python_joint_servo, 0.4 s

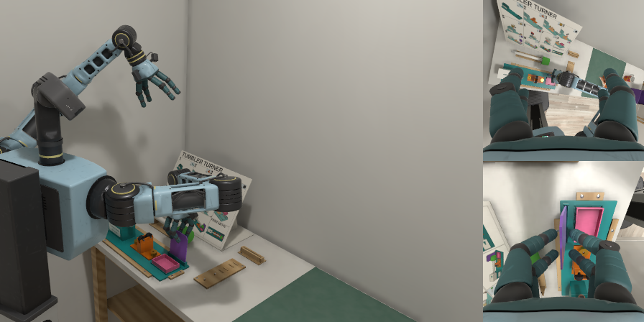R joints 96 52 -108 116 88 -77 -99, 415 -182 889, -1 0 -100, -96 30 1, 17, tips 19 -16 131, 19 16 131, -19 16 132, -19 -16 131. L joints 128 0 -62 54 -82 104 -25, 454 -69 1368, 35 -35 -87, -7 -93 36, 112, tips 19 66 131, 19 -66 131, -19 -66 131, -19 66 131. Torso joints 683. Base. Camera -724 -929 1697, 85 39 -35, 44 -90 7
right.servo_j([1.676, 0.905, -1.884, 2.031, 1.532, -1.337, -1.722])
right.gripper.move(0.017)
right.move_thumb(0.019, -0.016, 0.131)
right.move_index(0.019, 0.016, 0.131)
right.move_middle(-0.019, 0.016, 0.132)
right.move_ring(-0.019, -0.016, 0.131)
left.servo_j([2.228, 0.001, -1.074, 0.937, -1.436, 1.814, -0.433])
left.gripper.move(0.112)
left.move_thumb(0.019, 0.066, 0.131)
left.move_index(0.019, -0.066, 0.131)
left.move_middle(-0.019, -0.066, 0.131)
left.move_ring(-0.019, 0.066, 0.131)
torso.move(0.683)
base.move(0.000, 0.000, 0.000)

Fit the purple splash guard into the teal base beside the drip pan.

right.servo_j([1.665, 0.895, -1.865, 1.967, 1.613, -1.358, -1.777])
right.gripper.move(0.016)
right.move_middle(-0.019, 0.017, 0.132)
right.move_ring(-0.019, -0.017, 0.131)
left.servo_j([2.228, 0.001, -1.074, 0.938, -1.436, 1.814, -0.433])
base.move(0.000, 0.000, 0.001)
